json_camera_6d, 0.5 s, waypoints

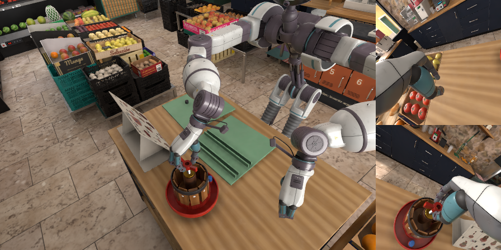R -3 147 871, 9 73 68, -89 37 -27, 25, tips 21 35 153, 34 81 155, 8 79 154. L 326 281 772, 10 72 68, 37 -66 65, 12, tips 21 -35 153, 23 -81 155, 8 -54 92. Base. Camera 1806, -10 -72 -68
{"right": {"position": [-0.003, 0.147, 0.871], "rotation": [0.449, 0.576, -0.683, -0.889, 0.367, -0.275], "gripper": 0.025, "thumb": [0.021, 0.035, 0.153], "index": [0.034, 0.081, 0.155], "middle": [0.008, 0.079, 0.154]}, "left": {"position": [0.326, 0.281, 0.772], "rotation": [-0.922, -0.189, 0.338, 0.373, -0.664, 0.648], "gripper": 0.012, "thumb": [0.021, -0.035, 0.153], "index": [0.023, -0.081, 0.155], "middle": [0.008, -0.054, 0.092]}, "base": [0.000, 0.000, 0.000]}

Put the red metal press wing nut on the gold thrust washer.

{"right": {"position": [-0.001, 0.156, 0.880], "rotation": [0.448, 0.574, -0.685, -0.889, 0.367, -0.275], "gripper": 0.010, "thumb": [0.023, 0.050, 0.149], "index": [0.033, 0.073, 0.152], "middle": [0.008, 0.072, 0.151]}, "left": {"position": [0.326, 0.281, 0.772], "rotation": [-0.922, -0.188, 0.339, 0.374, -0.664, 0.648], "gripper": 0.012, "thumb": [0.021, -0.035, 0.153], "index": [0.023, -0.081, 0.155], "middle": [0.008, -0.054, 0.093]}, "base": [0.000, 0.000, 0.000]}
